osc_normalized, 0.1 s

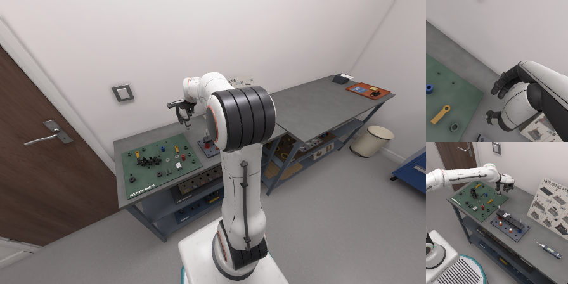R 694 -61 138, -2 0 -100, 100 5 -2, 43, tips 21 34 177, 34 98 178, 9 99 178, -14 57 94, -31 56 84. Base. Head -28 45. Camera 14 117 658, 63 -34 -70, -47 -88 0

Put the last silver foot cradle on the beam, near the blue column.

[-0.117, 0.087, 0.003, 0.000, -0.008, -0.013, 0.37, 0.000, 0.000, 0.000, 0.000, 0.000, 0.000, 0.000, 0.000, 0.000, 0.000, 0.000, 0.000, 0.000, 0.000, 0.000, 0.000, 0.000, 0.000, 0.000, 0.000]
